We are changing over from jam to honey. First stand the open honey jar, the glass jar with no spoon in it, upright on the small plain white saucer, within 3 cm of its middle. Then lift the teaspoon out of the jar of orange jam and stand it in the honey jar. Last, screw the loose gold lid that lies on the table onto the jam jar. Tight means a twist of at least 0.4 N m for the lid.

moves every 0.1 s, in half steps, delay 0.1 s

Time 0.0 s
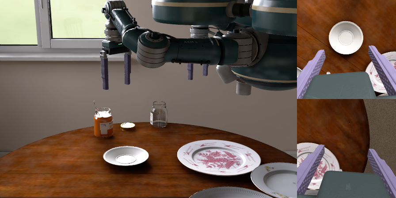C517 R548585605500600500570500571080e591542635 L476580551500600500570500571080e504543508

hold
R497506512504500505500 L506506511501502502500
R494516532510498510500e522492519 L516514528505504504500e500500500
R493530560517498520500e539494531 L531524551508508504500e497502502
R488542584526498528500 L543532573510510507500e497508510
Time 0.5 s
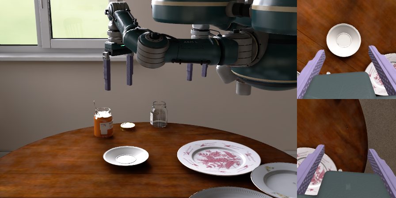C517 R548588609495600505570500572080e593541637 L478582555498600502572500570080e504543508

R486550601530498533500 L552542589513512510500
R487552608532496536500 L557544595516514511500
R486552611533496537500 L557546598516514508500
R485552612535496539500 L558546599516514508500
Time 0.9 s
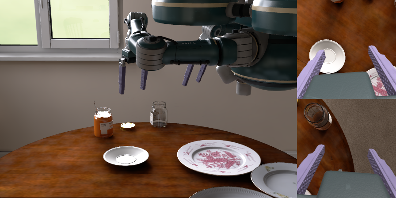C517 R545598631471592526568501573080e606546646 L490591573492599512578499562080e503546512

R483552610535496539500 L558546599516514511500
R485550609535496539500 L558544599516514511500
R487548608533498537500 L559544601517514510500
R489542601534498535500 L559544601517516510500
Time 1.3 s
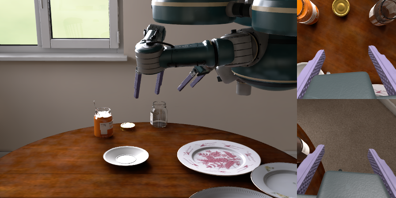C517 R541609654447572545566502575080e621556650 L502600594487596523584499554080e503552524

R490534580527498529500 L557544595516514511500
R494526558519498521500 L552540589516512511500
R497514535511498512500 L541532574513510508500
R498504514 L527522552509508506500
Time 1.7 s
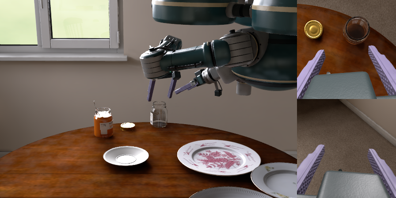C517 R540616669435553554564500577080e629565649 L514609613483592535589500545080e507559539

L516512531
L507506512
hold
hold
